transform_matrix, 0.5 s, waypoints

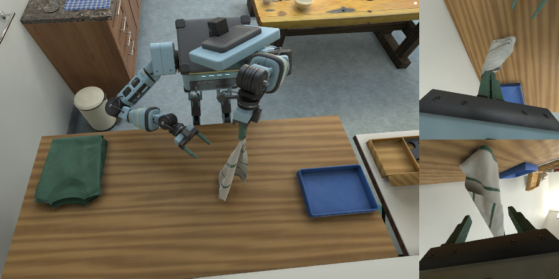R 510 -106 182, 70 69 -17, -70 71 0, 82. L 613 28 458, 34 -8 -94, -77 55 -32, 2. Base. Camera 1017 -134 1172, -49 6 -87, 11 99 1
right matrix: -0.120 -0.704 0.700 0.510 -0.118 0.710 0.694 -0.106 -0.986 0.001 -0.168 0.182; gripper: 0.082
left matrix: -0.536 -0.773 0.338 0.613 -0.835 0.545 -0.077 0.028 -0.125 -0.323 -0.938 0.458; gripper: 0.002
base: 0.000 0.000 0.000

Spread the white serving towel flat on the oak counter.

right matrix: -0.172 -0.697 0.696 0.506 -0.166 0.717 0.677 -0.113 -0.971 0.001 -0.239 0.183; gripper: 0.079
left matrix: -0.669 -0.660 0.341 0.618 -0.721 0.689 -0.081 0.041 -0.182 -0.300 -0.937 0.446; gripper: 0.000
